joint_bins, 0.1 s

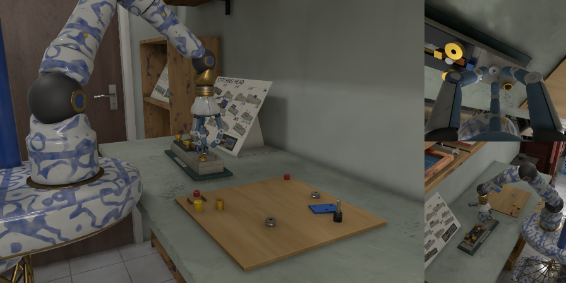R joints -48 32 -35 107 24 47 100, 475 158 90, 1 -1 -100, -14 -99 1, 28, tips 0 -23 146, 19 11 146, -19 11 146. Torso joints 587. Base. Camera 39 -784 351, 42 87 -24, 90 -44 -1

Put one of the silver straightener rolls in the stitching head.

132 125 125 125 125 134 125 65 128 129 129 127 128 128 128 128 128 128 128 128 128
